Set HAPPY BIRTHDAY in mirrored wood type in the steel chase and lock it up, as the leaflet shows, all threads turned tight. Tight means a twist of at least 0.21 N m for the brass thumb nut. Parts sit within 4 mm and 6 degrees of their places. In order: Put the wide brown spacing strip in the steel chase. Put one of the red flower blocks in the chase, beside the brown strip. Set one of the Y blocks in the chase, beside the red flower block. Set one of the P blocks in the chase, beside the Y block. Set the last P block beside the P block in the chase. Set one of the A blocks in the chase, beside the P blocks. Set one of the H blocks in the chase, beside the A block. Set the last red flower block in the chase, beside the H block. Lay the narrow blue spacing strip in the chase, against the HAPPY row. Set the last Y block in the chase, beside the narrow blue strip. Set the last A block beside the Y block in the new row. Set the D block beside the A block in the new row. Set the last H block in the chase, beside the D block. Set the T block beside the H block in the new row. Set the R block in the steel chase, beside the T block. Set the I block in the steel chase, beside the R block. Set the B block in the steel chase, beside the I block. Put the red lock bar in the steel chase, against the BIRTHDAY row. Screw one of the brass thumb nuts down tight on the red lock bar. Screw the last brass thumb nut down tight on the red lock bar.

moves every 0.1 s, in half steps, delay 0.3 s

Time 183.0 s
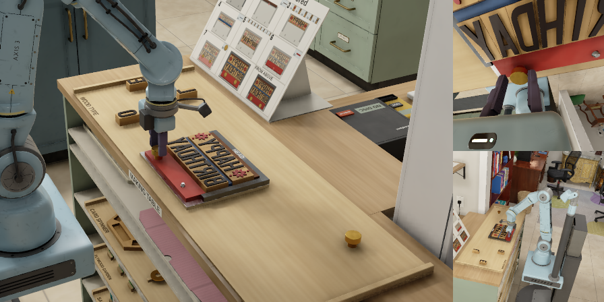C531 R474707590499600498554499416035e417601574

R507500514500396502500
R503500515500394502500
R499500514500396500500
R497500514500396500500
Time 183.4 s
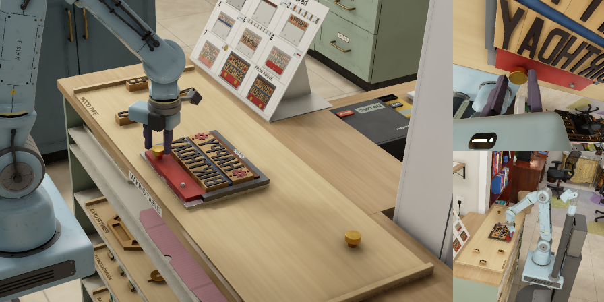C531 R476707592500600498597499475035e419601574

R495500513500398500500
R491500512500396500500
R487500512500396500500
R486500507498398500500
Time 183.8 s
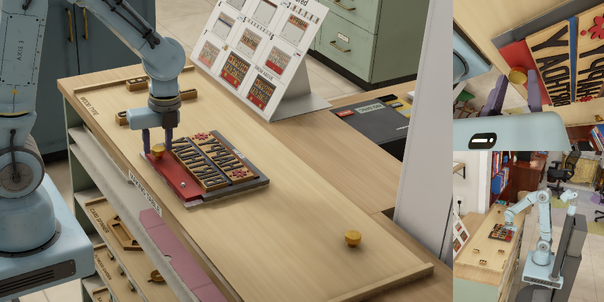C531 R475707596502600498586499551035e418601574

R487500505498400500500
R487500503500404502500
R486500499500406502500
R486500497500404500500
